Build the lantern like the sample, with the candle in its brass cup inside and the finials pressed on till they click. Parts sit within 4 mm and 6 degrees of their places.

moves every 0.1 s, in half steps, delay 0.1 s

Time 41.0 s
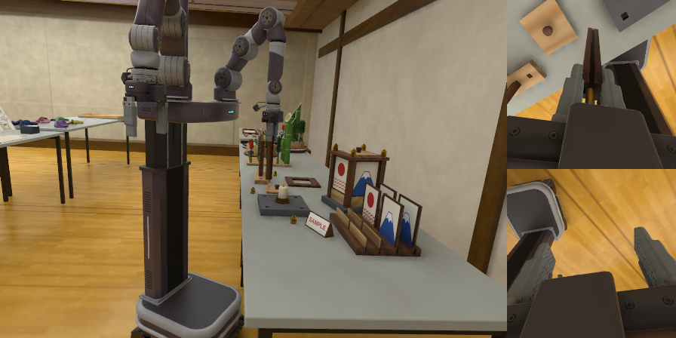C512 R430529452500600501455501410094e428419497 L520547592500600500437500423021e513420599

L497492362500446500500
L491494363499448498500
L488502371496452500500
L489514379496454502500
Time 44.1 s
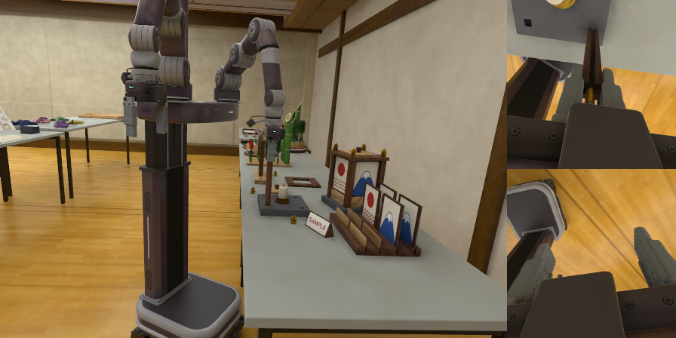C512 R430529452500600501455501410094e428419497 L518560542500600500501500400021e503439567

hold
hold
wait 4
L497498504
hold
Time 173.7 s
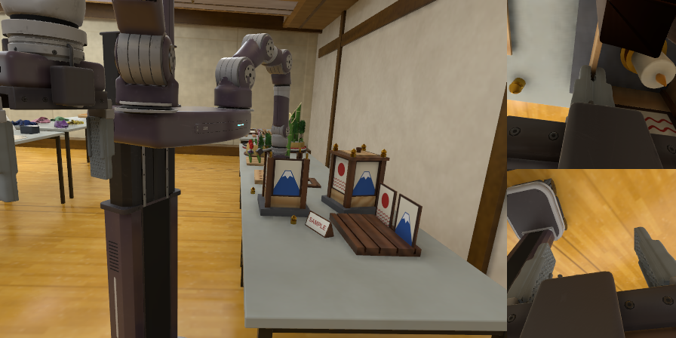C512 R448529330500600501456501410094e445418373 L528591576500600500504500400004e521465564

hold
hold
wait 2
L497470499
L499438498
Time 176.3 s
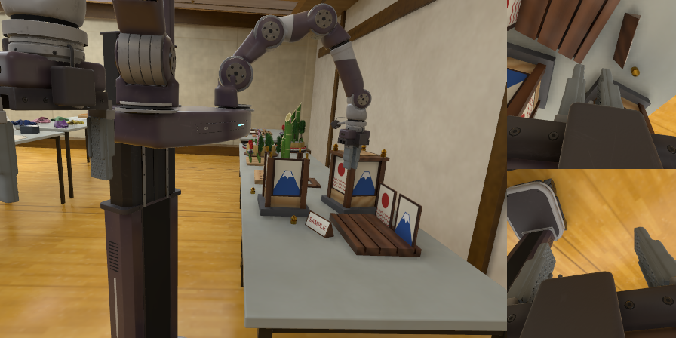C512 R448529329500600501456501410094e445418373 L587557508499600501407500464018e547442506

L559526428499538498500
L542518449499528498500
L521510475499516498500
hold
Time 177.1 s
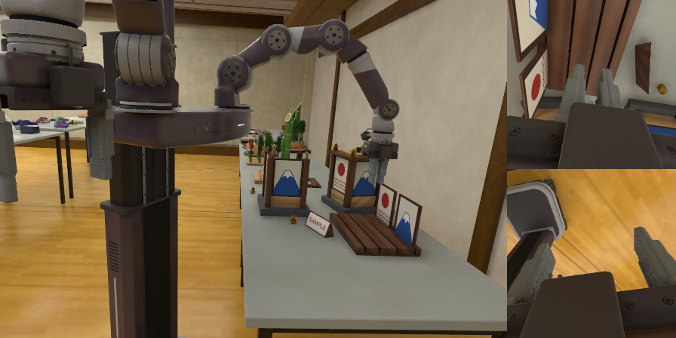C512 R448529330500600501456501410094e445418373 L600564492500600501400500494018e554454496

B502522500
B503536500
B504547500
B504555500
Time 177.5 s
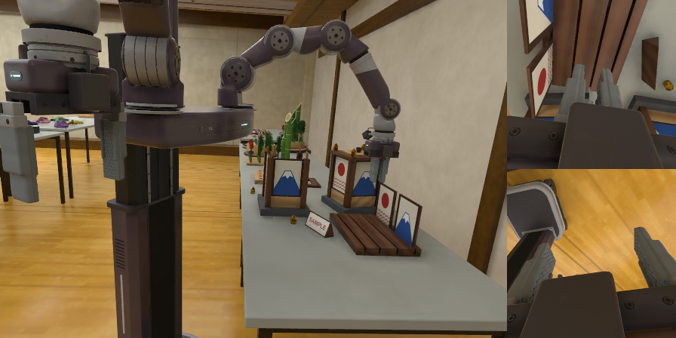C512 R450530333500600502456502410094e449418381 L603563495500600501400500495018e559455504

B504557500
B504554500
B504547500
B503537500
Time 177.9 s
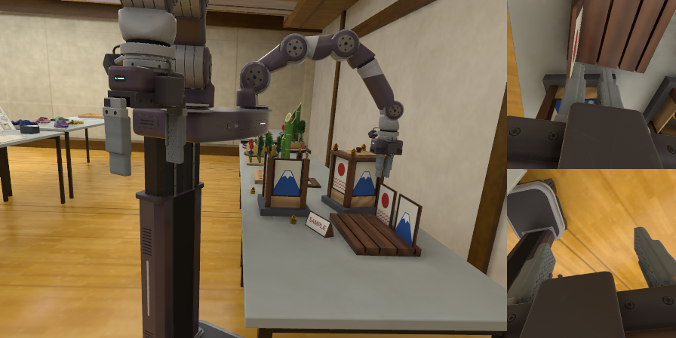C512 R465529359500600501456501410094e461418402 L618564521500600500400500494018e571454524

B502523500
hold
hold
L493496494502500499510 B500500500
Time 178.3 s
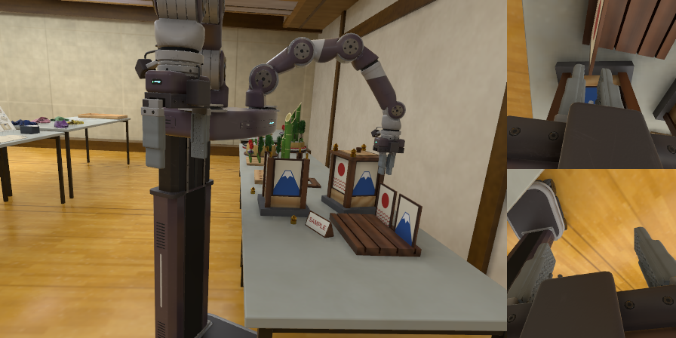C512 R471529369500600501456500410094e467418411 L624564531500600500400500494018e577454534

L496508500500500500500
L500522509
L500516509
hold
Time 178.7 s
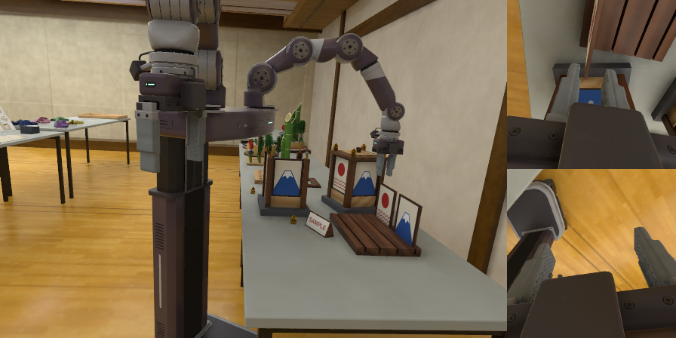C512 R470529367500600501456501410094e467418411 L623566530500600500400500494028e578456534

L496498500
hold
hold
hold
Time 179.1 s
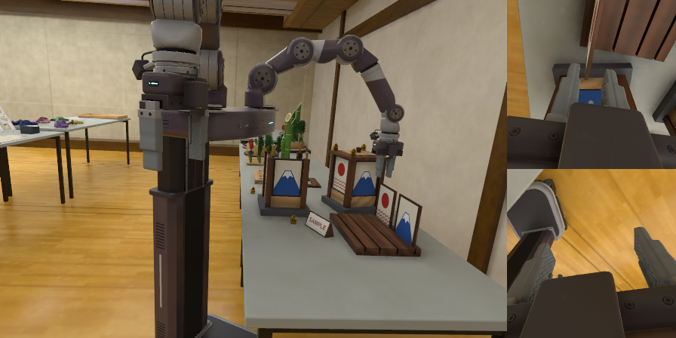C512 R470529367500600501456501410094e467418411 L623567530500600500400500494028e578456534

hold
hold
L503522496
L506544493
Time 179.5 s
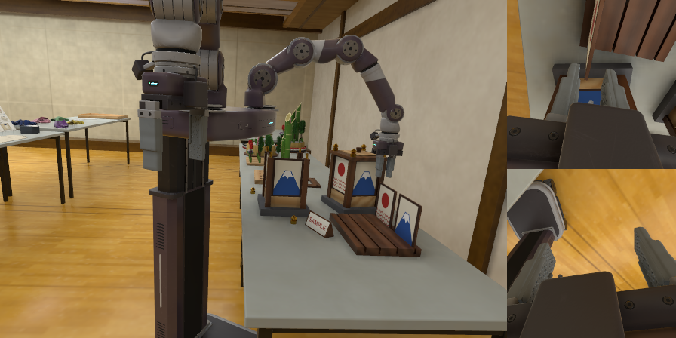C512 R470529368500600501456501410094e467418411 L623567530500600500400500494028e578456534

L505550496
L502544499
L499526503
hold
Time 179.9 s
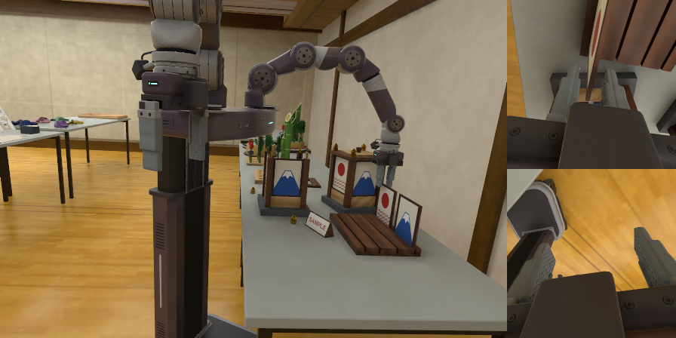C512 R470529367500600501456501410094e467418411 L624577529499600500400499494028e581465533

hold
hold
L498498501500500500472
hold
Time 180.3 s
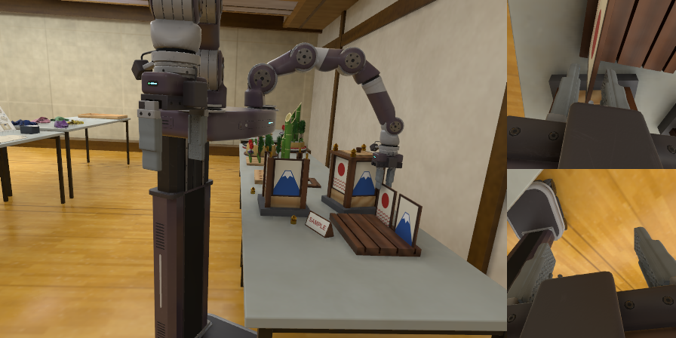C512 R470529368500600501456501410094e467418411 L624578529500600500400500494028e581466533

hold
hold
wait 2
L500476500
L498450501
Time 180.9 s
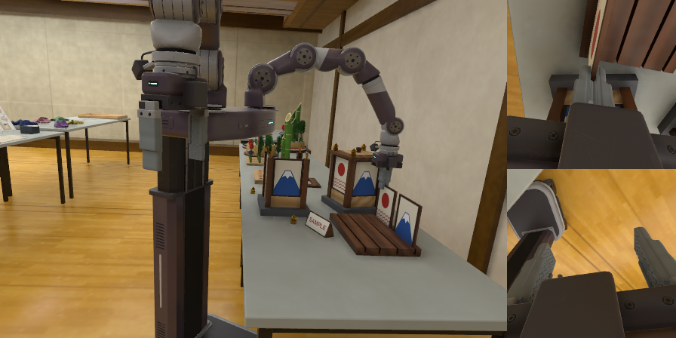C512 R470529367500600501456501410094e467418411 L624578529499600500400499494004e581466533

L492426502
L479412503
L453410504
L428420507
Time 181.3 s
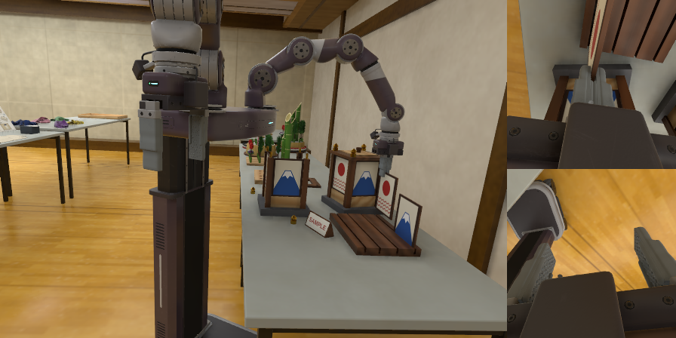C512 R470529367500600501456501410094e467418411 L622563529500600500400500494004e576453534

L413430512
L408436517
L409438523
L410440529
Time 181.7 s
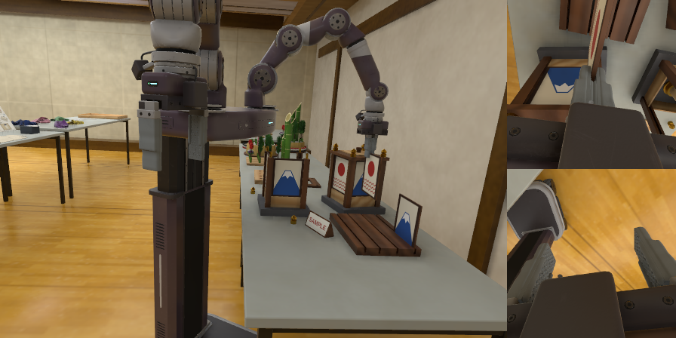C512 R470529367500600501456501410094e467418411 L605547531501600500400501494004e563434535

L411440535
L413438541
L416438546
L420440551
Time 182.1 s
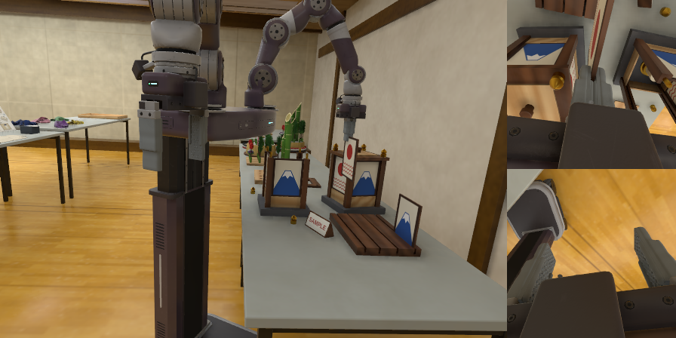C512 R470529367500600501456501410094e467418411 L586534538501600500400501494004e545419540

L423438556
L425438562
L430442566e415468507
Re500498496 L435446573e425474500
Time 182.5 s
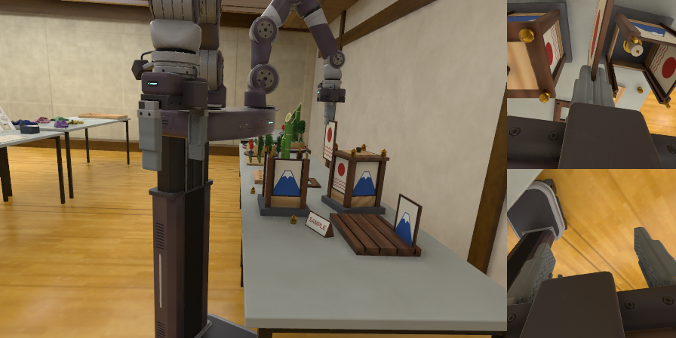C512 R470529367500600501456501410094e467418411 L571522548501600500400501494004e524410544

L436462581e441486497
L439480586e463496496
L452496576504502503500e486500502
L466506558e502500508
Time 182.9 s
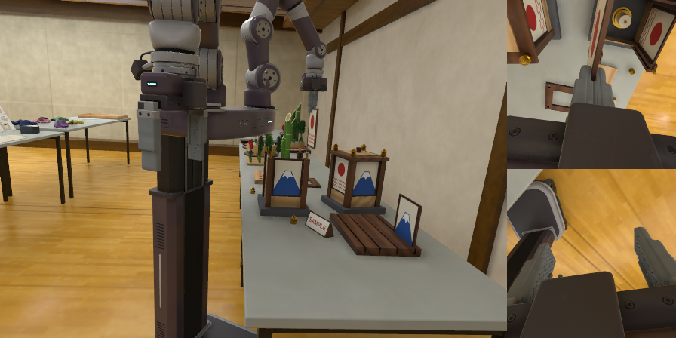C512 R470529367500600501456501410094e467418411 L555512566501600499400501494004e511407543

L483506534e505500506
L495502513e504500503
Le500500500
hold
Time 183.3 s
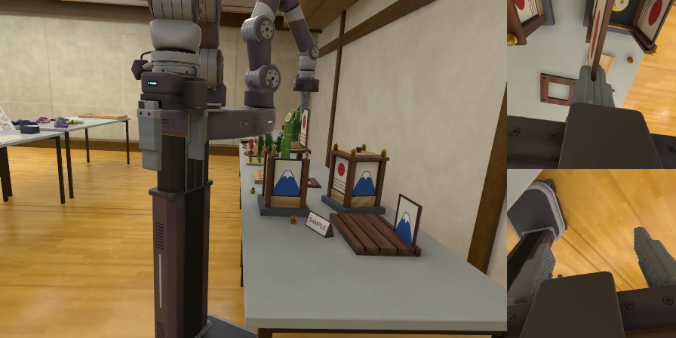C512 R470529368500600501456501410094e467418411 L550513574500600500400500495004e511407545

L500500500
L502500486
L502502472
L501508475
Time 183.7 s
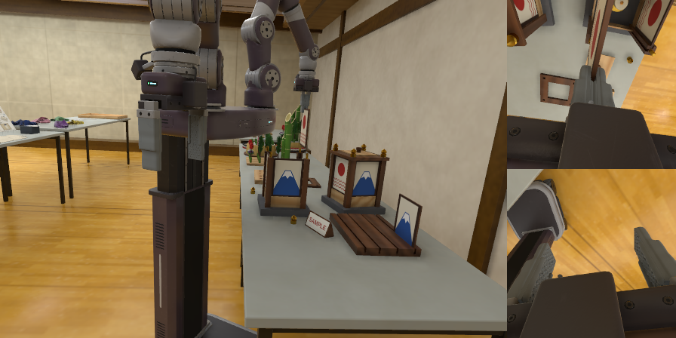C512 R470529368500600501456501410094e467418411 L550513573500600500400500495004e511407544

L499514485497498499500
L501512493
L502504499500500500500
hold
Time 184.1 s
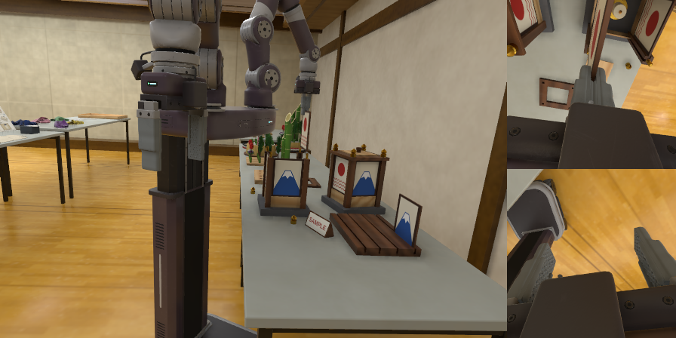C512 R470529367500600501456501410094e467418411 L551515568500600500400500494004e511407544

hold
L499500503
L499504503
L499508503
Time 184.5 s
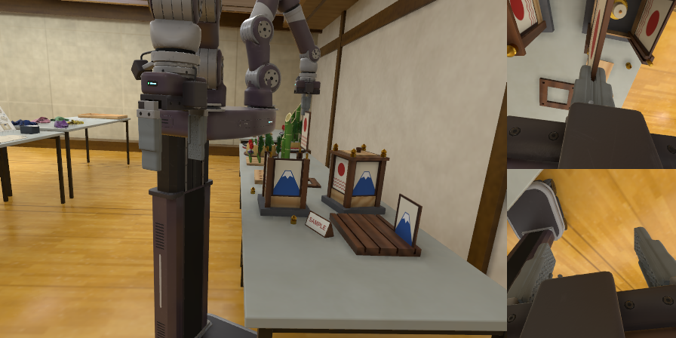C512 R470529367500600501456501410094e467418411 L551516568500600500400500495004e511407544

L501510502
L501510502
L501508502
L500508500
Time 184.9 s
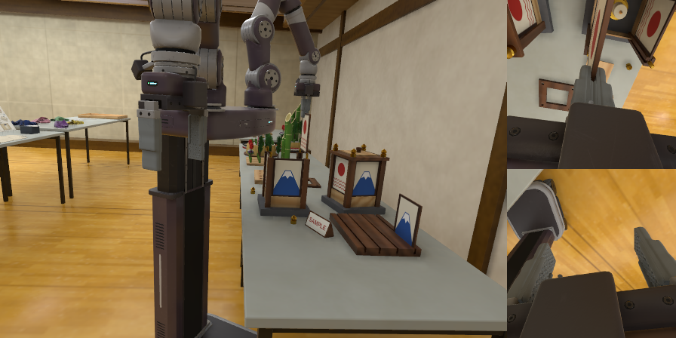C512 R470529368500600501456501410094e467418411 L551518568500600500400500495004e513407545

L500510500
L498510501
L499508503
L501508502
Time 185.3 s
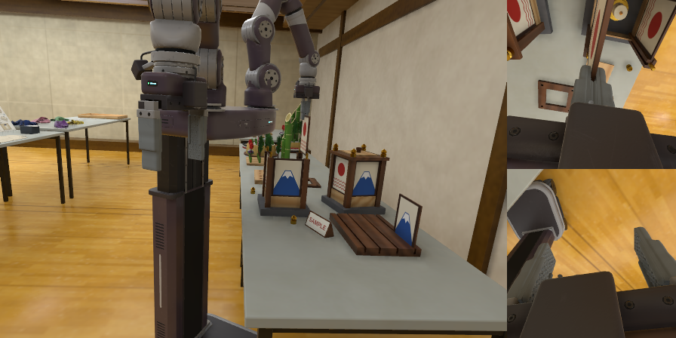C512 R470529368500600501456501410094e467418411 L550520568500600500400500495004e514408546

L501510502
L501508502
L501506502
L498508501
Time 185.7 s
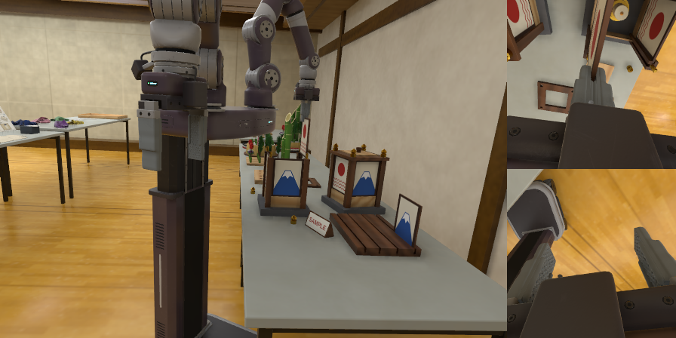C512 R470529368500600501456501410094e467418411 L551522568500600500400500495004e516408547

L498508501
L501508502
hold
hold
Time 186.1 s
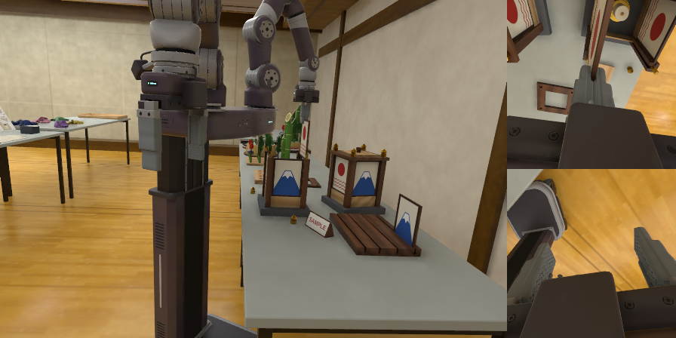C512 R470529368500600501456501410094e467418411 L551524568500600500400500495004e517409548

hold
L498524501
L498552501
Re500502500 L501568502e565526540
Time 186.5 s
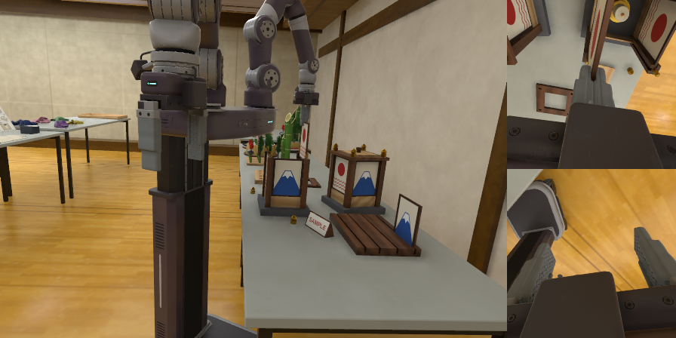C512 R470529367500600501456501410094e467418411 L550528568500600500400500495004e519410549

L501574502
L501574502
L500574500
Re500502500 L498576501e553562533
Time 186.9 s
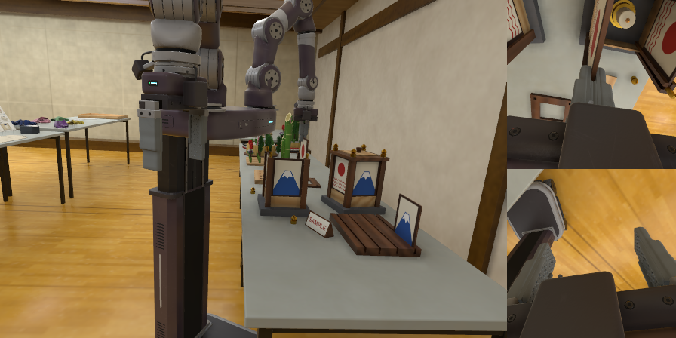C512 R470529368500600501456501410094e467418411 L551544568499600500400499495004e534418558

Re498502501 L498572501e532566520
Re503500501 L498560501e512558507
Re499500498 L498544501e500544500
L500522500
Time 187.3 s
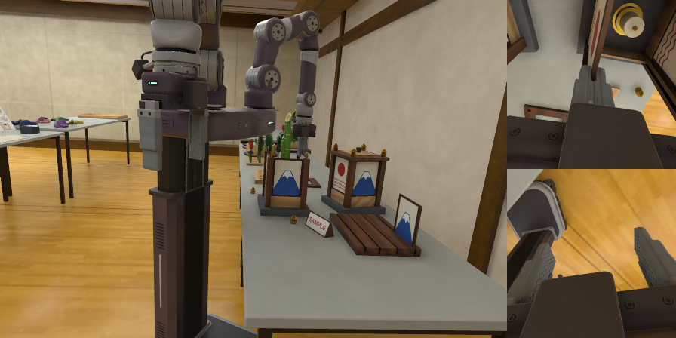C512 R470529368500600501456501410094e467418411 L550559568500600500400500495004e542431563

hold
hold
hold
hold
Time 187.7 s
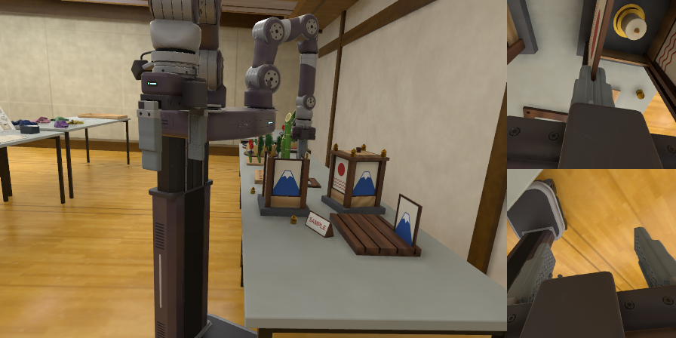C512 R470529368500600501456501410094e467418411 L550561568500600500400500495004e542434563

hold
L498500501500500500516
hold
hold
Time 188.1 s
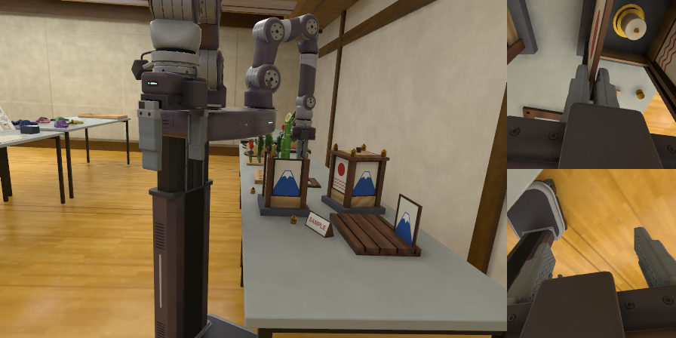C512 R470529368500600501456501410094e467418411 L550561568500600500400500495020e542434563

L501498502
hold
hold
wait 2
Re498500501 L500472500e500474500
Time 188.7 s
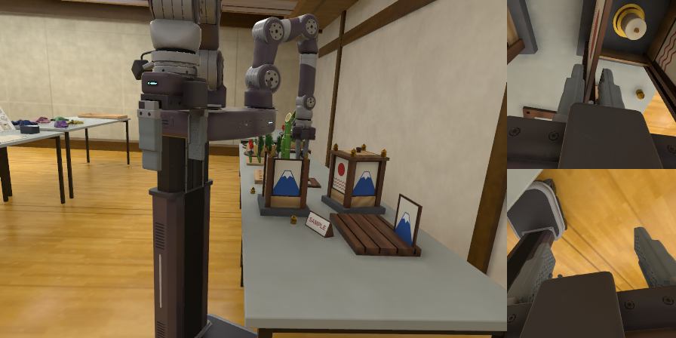C512 R470529368500600501456501410094e467418411 L550561568500600500400500495020e542434563

Re500502500 L504446498e500446496
Re500502500 L519438480e496442473
L539444460500500500503e489454448
L557472442
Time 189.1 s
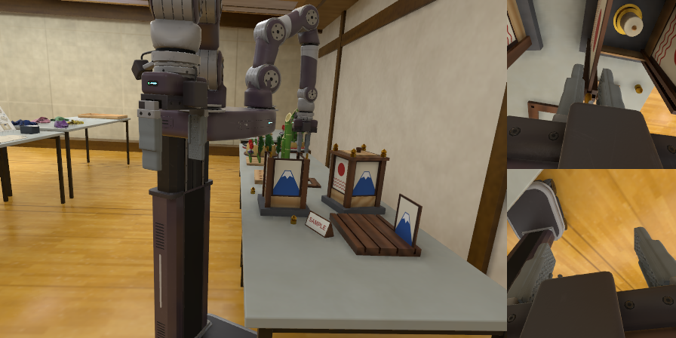C512 R470529368500600501456501410094e467418411 L552551567500600500400500495020e541425560

L571504429
L575520425
L577522424
L575522425
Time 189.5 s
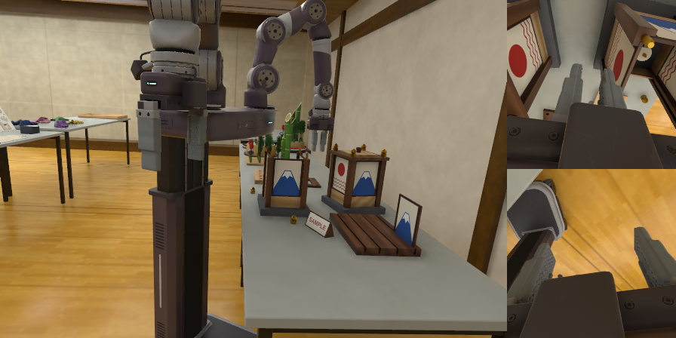C512 R470529367500600501456501410094e467418411 L567550553500600502400500495023e547426548

L572522424497500499504
L572520424
L572520424496500497505
L573522426
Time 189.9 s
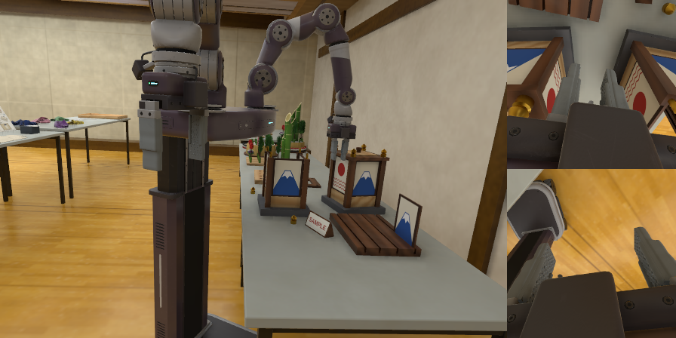C512 R470529368500600501456501410094e467418411 L581554538499600502400499495027e557433537

L573522426497500499500
L575522425
L575520425
L573520426
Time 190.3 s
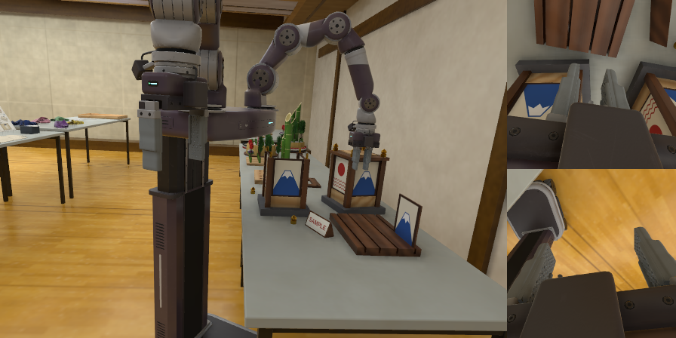C512 R470529367500600501456501410094e467418411 L597559522499600501400499495028e566442527

L573520426
L572522427
L571520429
L559516441
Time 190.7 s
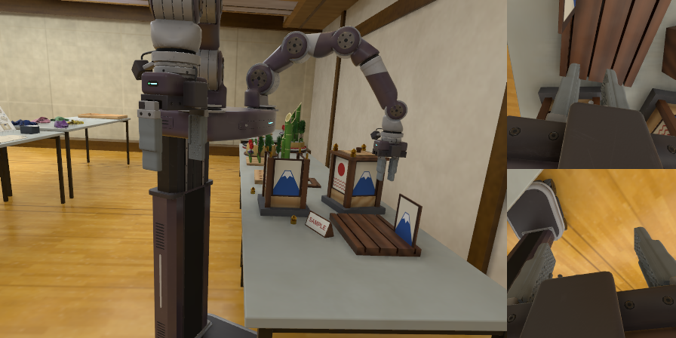C512 R470529367500600501456501410094e467418411 L616565504499600501400499495028e573455518

L542512458
L523506478
hold
hold
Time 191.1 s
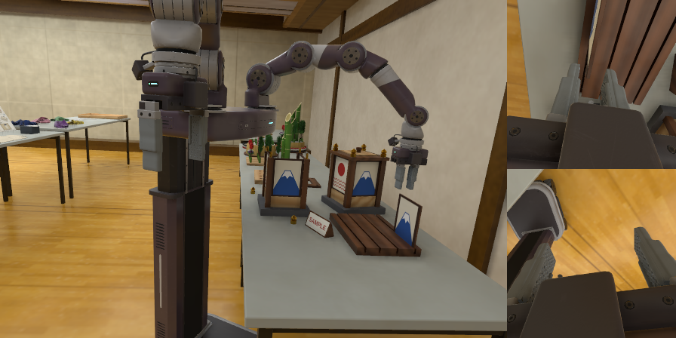C512 R470529367500600501456501410094e467418411 L625567494499600501400499495028e576465513

hold
hold
hold
L501500502
hold
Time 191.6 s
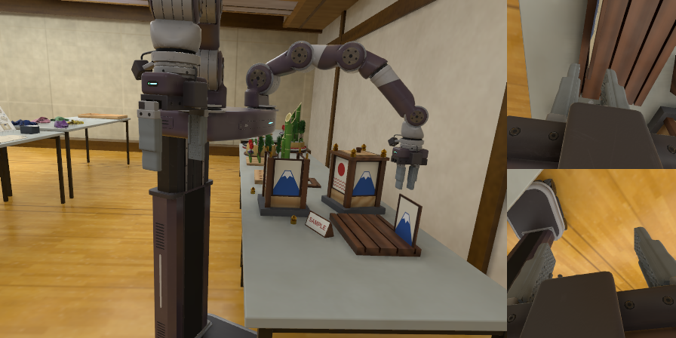C512 R470529367500600501456501410094e467418411 L625567494500600501400500495028e576465513

hold
hold
L497520495
L497540488
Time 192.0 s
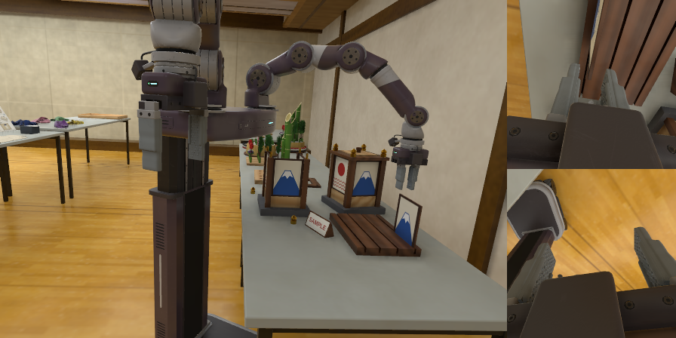C512 R470529367500600501456501410094e467418411 L626568494500600501400500495028e576465513

L498546492
L499540498
L498522501
hold
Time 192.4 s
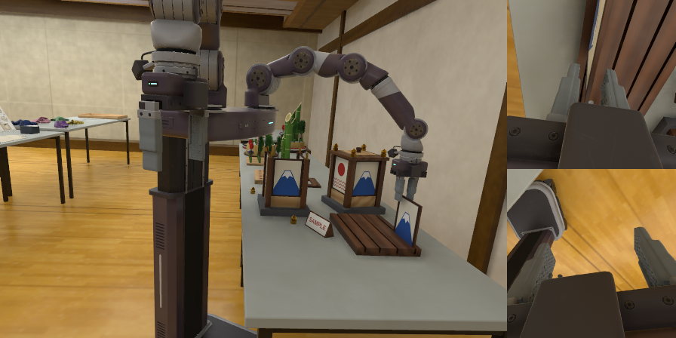C512 R470529367500600501456501410094e467418411 L625578492500600501400500495028e577473511

L499498503
hold
L499498503500500500472
hold
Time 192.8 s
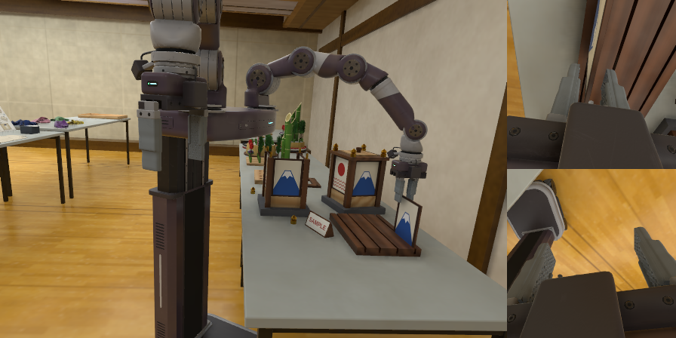C512 R470529367500600501456501410094e467418411 L625578492500600501400500495028e577474511

hold
hold
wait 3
L499482503
L499462503
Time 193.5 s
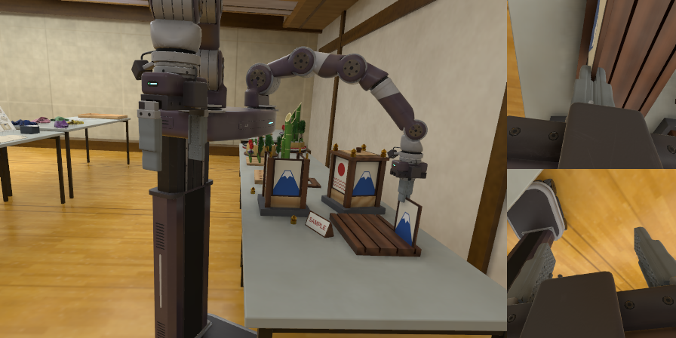C512 R470529367500600501456501410094e467418411 L625578492500600501400500495004e577474511

L499444503
L495432503
L487420506
L478416510
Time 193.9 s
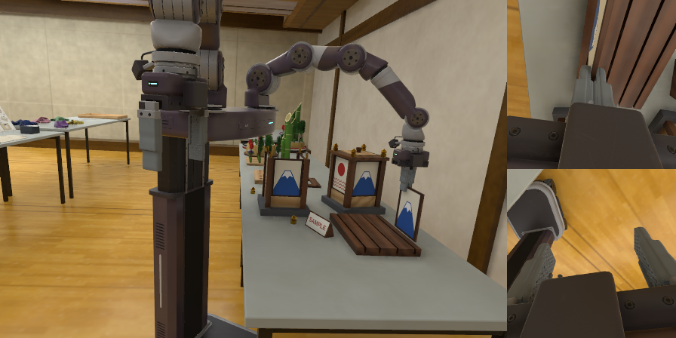C512 R470529367500600501456501410094e467418411 L625567492500600501400500495004e575465512

L469418514
L464424517
L467440515
L475456512
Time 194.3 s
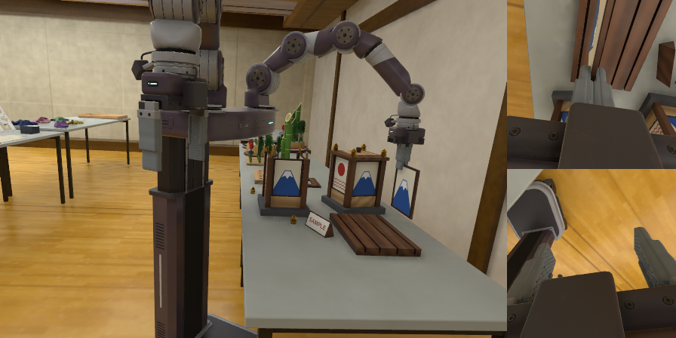C512 R470529367500600501456501410094e467418411 L619549494501600500400501495004e569448515

L486478509
L495494504
hold
hold
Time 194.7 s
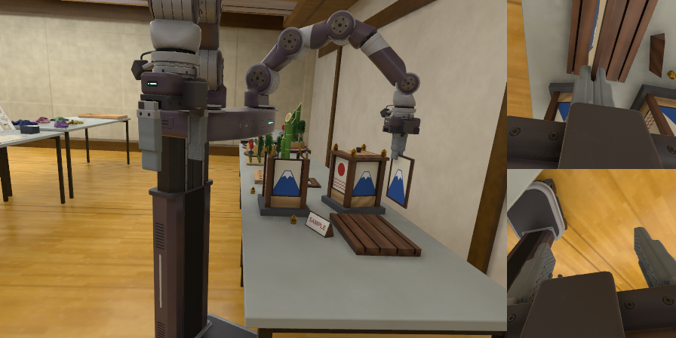C512 R470529367500600501456501410094e467418411 L616544496500600501400500495004e566443516

hold
B495503500
B487508500
B478514500
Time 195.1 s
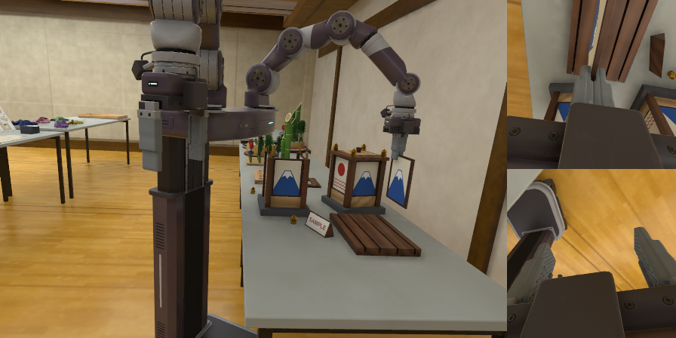C512 R470529368500600501456501410094e467418412 L616544496500600501400500495004e566443517

L494494511497500499500 B469520500
B462525499
L496498506 B456529499
B451532500
